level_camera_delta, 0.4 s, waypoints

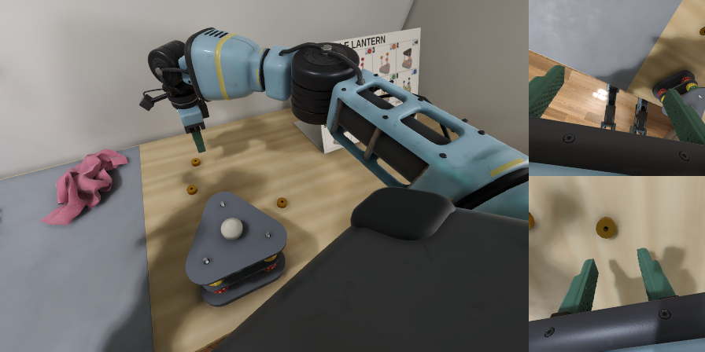R -187 365 455, 1 100 0, -43 0 90, 45. L -375 44 101, 0 100 0, 79 0 62, 110. Base. Head -38 48. Camera 431, 0 75 67, 100 0 0

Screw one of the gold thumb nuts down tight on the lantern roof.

R481551482500495500494 L500500500 B500500500
